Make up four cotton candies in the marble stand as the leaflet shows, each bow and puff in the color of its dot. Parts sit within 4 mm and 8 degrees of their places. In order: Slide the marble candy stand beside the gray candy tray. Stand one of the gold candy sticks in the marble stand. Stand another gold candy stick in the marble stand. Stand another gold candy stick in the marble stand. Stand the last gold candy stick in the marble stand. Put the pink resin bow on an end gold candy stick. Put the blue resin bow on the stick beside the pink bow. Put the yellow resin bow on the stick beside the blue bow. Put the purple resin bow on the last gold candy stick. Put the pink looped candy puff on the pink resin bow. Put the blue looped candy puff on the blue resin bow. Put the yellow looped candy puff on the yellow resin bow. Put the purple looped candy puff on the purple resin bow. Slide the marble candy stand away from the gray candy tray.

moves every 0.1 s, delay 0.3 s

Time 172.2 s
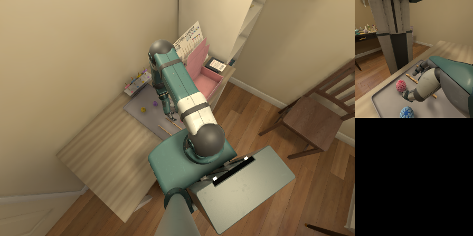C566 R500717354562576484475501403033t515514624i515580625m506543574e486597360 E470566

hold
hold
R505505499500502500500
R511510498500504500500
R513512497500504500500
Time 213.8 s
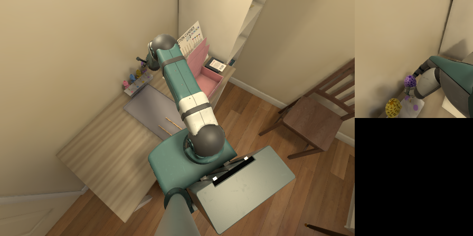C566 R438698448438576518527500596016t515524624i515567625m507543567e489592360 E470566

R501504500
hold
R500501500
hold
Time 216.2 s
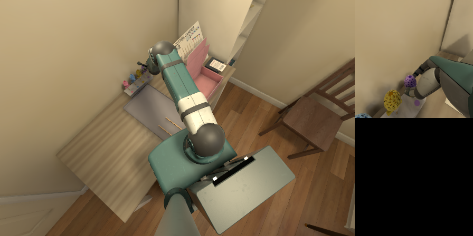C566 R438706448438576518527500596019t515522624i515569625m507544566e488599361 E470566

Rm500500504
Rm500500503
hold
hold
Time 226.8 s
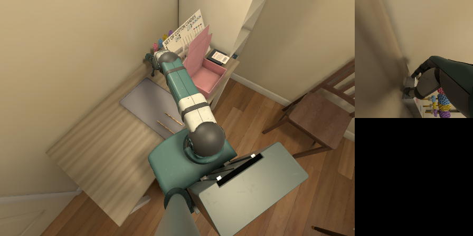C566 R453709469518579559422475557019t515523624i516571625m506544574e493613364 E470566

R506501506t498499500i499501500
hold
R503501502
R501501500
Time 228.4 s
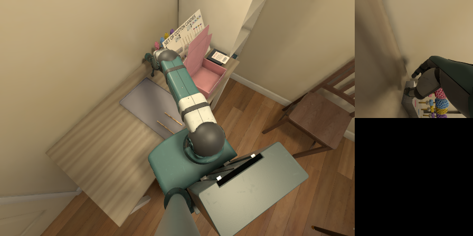C566 R452708468518577561421474556021t515522624i515572625m506544574e492611363 E470566

R499454494495502503500
R501449495494503504500
R503446496492504504500
R504446497492505504500
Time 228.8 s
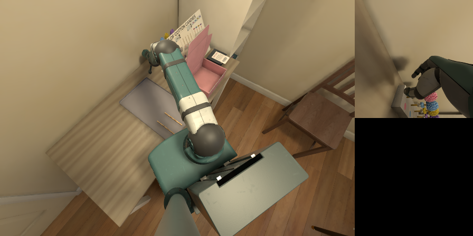C566 R450697464516579559421474556021t515522624i515572625m506544574e491598362 E470566

R506445497492506505500
R508444497491507505500
R509444496490507505500
R510445495490508505500
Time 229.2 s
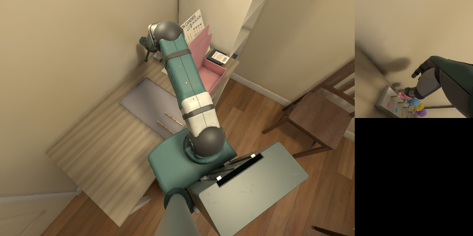C566 R451675462514586550426476563021t515522624i515572625m506544574e493579357 E470566

R512445493490509506500
R512445492490510507500
R512446490490511508500
R511447488490512509500
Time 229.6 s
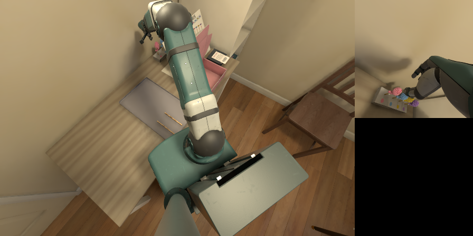C566 R455648459511593534437480575021t515522624i515572625m506544574e498563350 E470566

R510451486490512509500
R509456487491512508500
R507465489493510507500
R506475491495507505500
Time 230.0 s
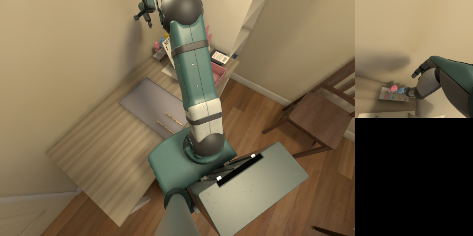C566 R459624453504598518454486587021t515522624i515572625m506544574e503552342 E470566

R503486495497504502500
hold
hold
R500501501500500500500
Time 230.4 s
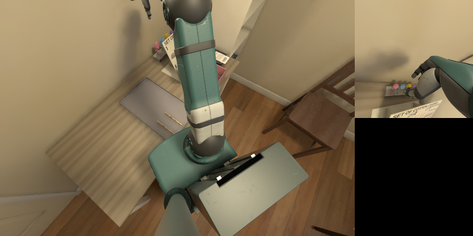C566 R462611448497600509467490594021t515522624i515572625m506544574e506546336 E470566

R501500500
B500500495
B500500485
B500500473
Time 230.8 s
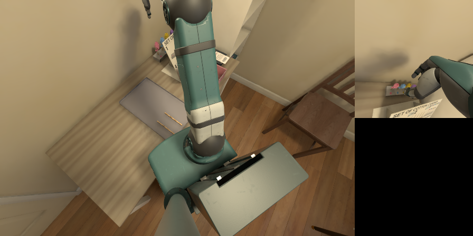C566 R462610448497600508468491594021t515522624i515572625m506544574e506546336 E470566

R502500501 B500500463
B500500454
B500500445
R500500500 B500500437
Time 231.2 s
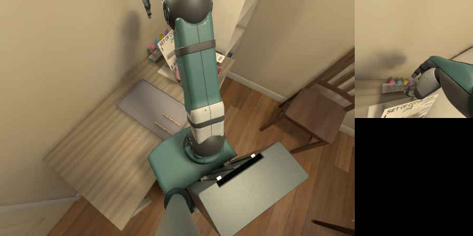C566 R462610448497600508468491594021t515522624i515572625m506544574e506545336 E470566

R501500501 B500500432
B500500427
R501500500 B500500424
B499500421
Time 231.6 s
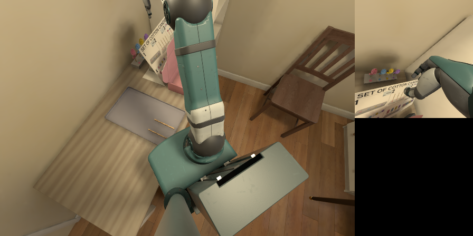C566 R463610448497600508468491594021t515522624i515572625m506544574e504545335 E470566

B499500421
B500500422
B500500426
B500500430
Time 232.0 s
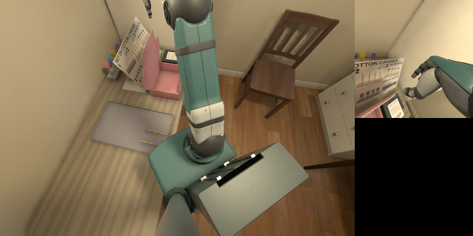C566 R463610448497600508468491594021t515522624i515572625m506544574e504546335 E470566

B500500436
B500500442
R500500500 B500500451
R499500499 B500500460
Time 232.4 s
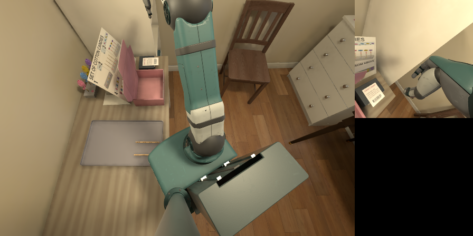C566 R463610448497600508468491594021t515522624i515572625m506544574e505546335 E470566

B500500470
B499500480
R500500500
R499500500 B502500503
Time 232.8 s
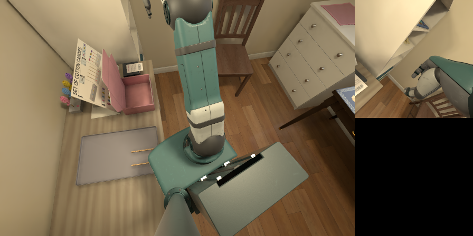C566 R463610448497600508468491594021t515522624i515572625m506544574e505545335 E470566

B507500515
B513500529
R499501500 B519500541
B524501552
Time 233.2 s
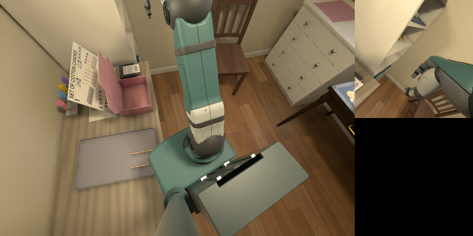C566 R462610448496600508468491594021t515522624i515572625m506544574e506546336 E470566

R498500500 B527501562
B530502569
B533502574
B535503577
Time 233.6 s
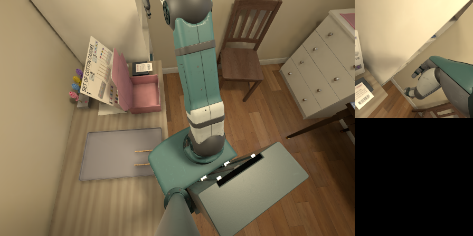C566 R462610448496600508467491594021t515522624i515572625m506544574e508545335 E470566

B536503578
B535503576
B534502572
B531502567
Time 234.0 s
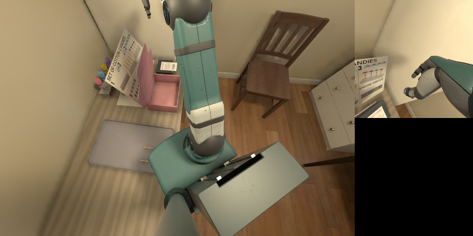C566 R462610448496600508467491594021t515522624i515572625m506544574e509546334 E470566

B528502561
B524502553
B519501541
R501499500 B514501528
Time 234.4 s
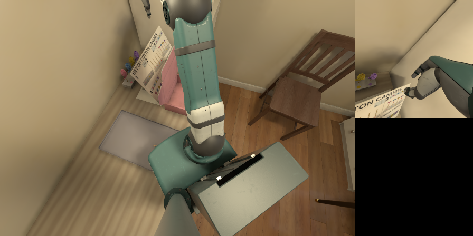C566 R462610448497600508467491594021t515522624i515572625m506544574e506546335 E470566

R502499500 B508501517
R502500500
hold
hold
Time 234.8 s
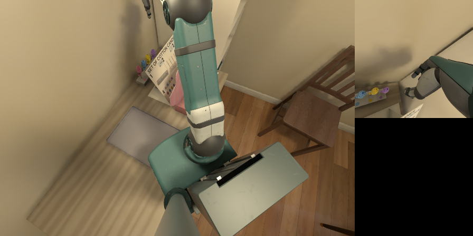C566 R462610448497600508467491594021t515522624i515572625m506544574e507546335 E470566

hold
R499500500
hold
hold
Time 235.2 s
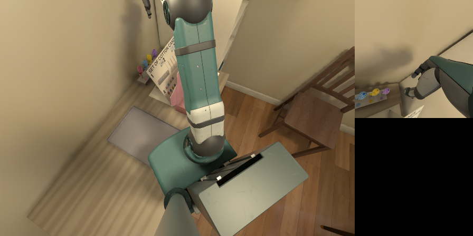C566 R462610448497600508468491594021t515522624i515572625m506544574e506546336 E470566

hold
R501508501500497497500
R503517502500493493500
R504525504499490491500
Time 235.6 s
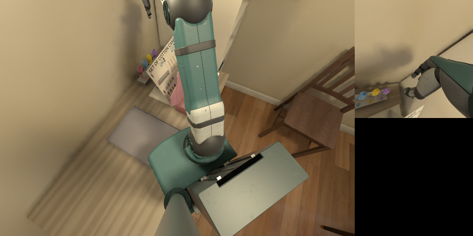C566 R462610448497600508467491594021t515522624i515572625m506544574e506545336 E470566

R505531505498488489500
R505536505497486487500
R505539505497485487500
R506541505497484487500
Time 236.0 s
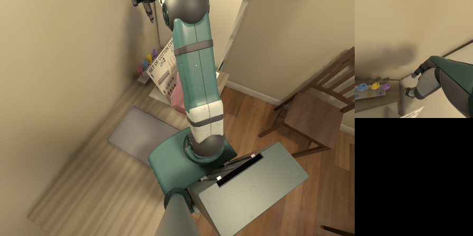C566 R464619449507599508456496590021t515522624i515572625m506544574e505548338 E470566

R506542505497484487500
R506543505496483487500
R506543505496483488500
R506543504496483489500
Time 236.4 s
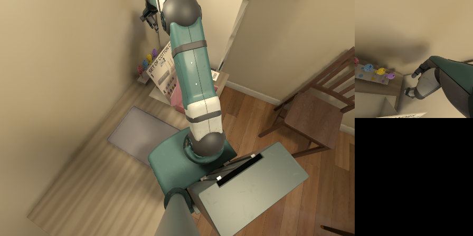C566 R467634451523597507440509579021t515522624i515572625m506544574e503556346 E470566

R506541503497484490500
R505534502498487492500
R504526502498490494500
R503514501499494497500
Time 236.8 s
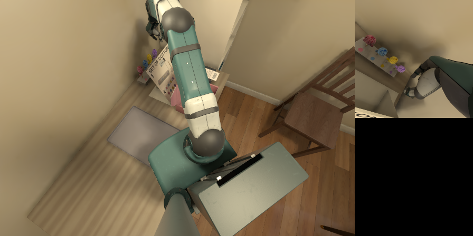C566 R470655453540591510423527558021t515522624i515572625m506544574e500568354 E470566

hold
hold
hold
R497501498496505501500t500494500i500506500
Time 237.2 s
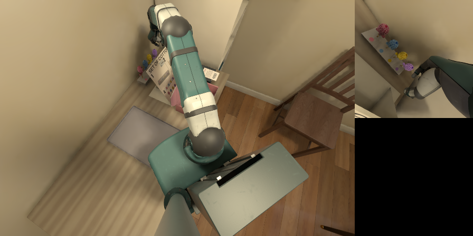C566 R472664454545588514419534547021t515522624i515572625m506544574e499576358 E470566

R495503495492512503500
R493505493490518504500
R492506491488522504500
R491506490487526504500
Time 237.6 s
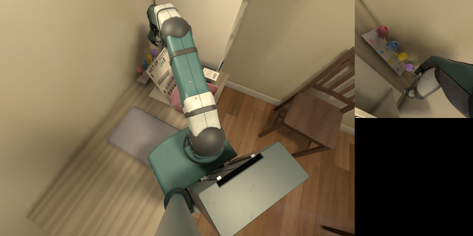C566 R471664453544589508421535550024t515520624i515575625m506544574e499577358 E470566

R491506490487528504500
R491506490489529503500
R492506490490529502500
R493506490491529502500
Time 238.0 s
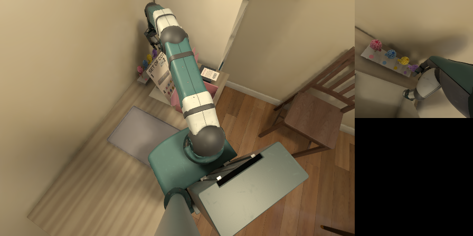C566 R468666449538591481436540566029t515517624i515578625m506544574e497586361 E470566

R493506490493530502500
R493505490495530501500
R494504490495530501500
R494504490496530501500
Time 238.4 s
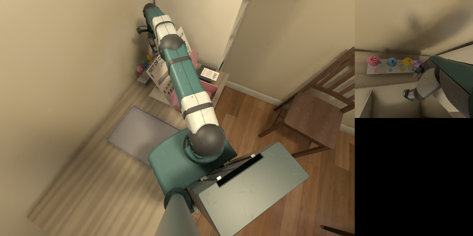C566 R463669443517586452472551581029t515516624i515578625m506544574e496595363 E470566

R494504491498530501500
R495504491499530501500
R495504491499530501500
R495504492499530501500
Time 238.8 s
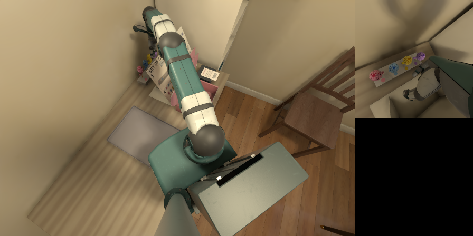C566 R459671438491583444509556582029t515516624i515578625m506544574e495592362 E470566

R494504493500530501500
R494504494500530502500
R494504494500529502500
R494504494500529502500
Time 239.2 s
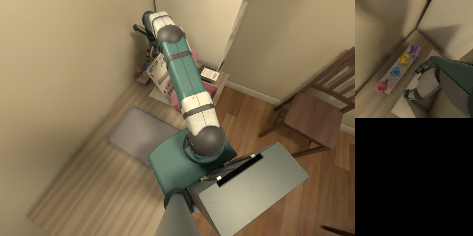C566 R457673435468582452539558571029t515516624i515578625m506544574e495584360 E470566

R494505494500530502500
R494505495500530502500
R493506496500529502500
R492506497501529503500
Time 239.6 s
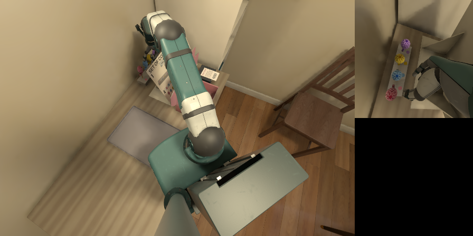C566 R453675433446580474567559544029t515516624i515578625m506544574e494578357 E470566

R492507496501529503500
R492508496500528503500
R491511498500525503500
R490515500500518502500
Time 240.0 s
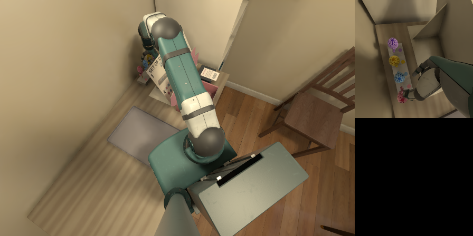C566 R450677432438578497577562516029t515516624i515578625m506544574e492575355 E470566

R490518502500510501500
R491518503
R493516503
R495513502
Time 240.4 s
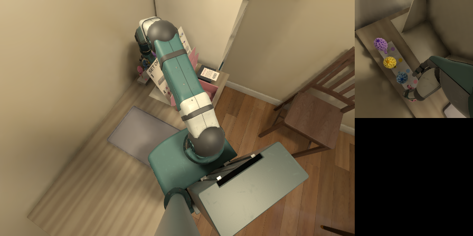C566 R445683432438576521575565487029t515516624i515578625m506544574e489577354 E470566

R496510502
R497506501
hold
R500500500
